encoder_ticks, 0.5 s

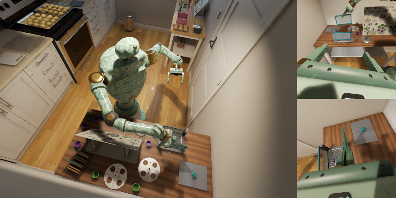R joints 90 15 -82 61 -117 54 -9, 711 -16 219, 55 47 -69, 66 -75 0, 3. L joints 123 135 -115 140 140 -56 124, 312 336 259, 66 -66 -35, -75 -61 -27, 110. Torso joints 330. Base. Camera 776 -384 1164, -41 38 -83, 60 80 7
3074,2224,1118,2739,717,2657,1945,3,3448,3588,742,3636,3639,1409,3454,110,330,0,0,2048

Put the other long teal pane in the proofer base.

3068,2199,1113,2725,702,2647,1966,0,3448,3589,742,3636,3640,1408,3453,110,330,0,0,2048
